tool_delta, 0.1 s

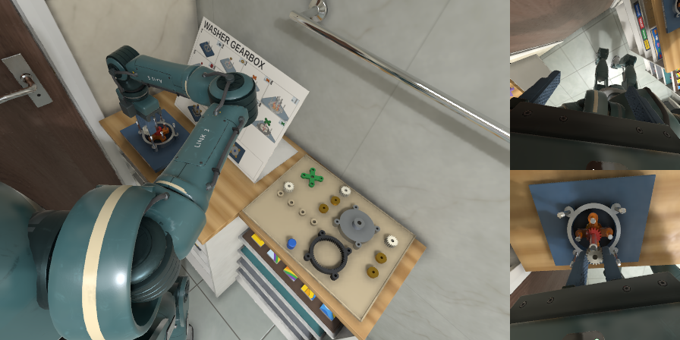R -265 601 554, 0 100 1, 80 0 -60, 25. L -593 226 286, 0 100 0, 100 0 2, 110. Base. Camera 679, 6 82 57, 100 -8 0

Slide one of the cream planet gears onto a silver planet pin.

R500500504500500500489 B500500500
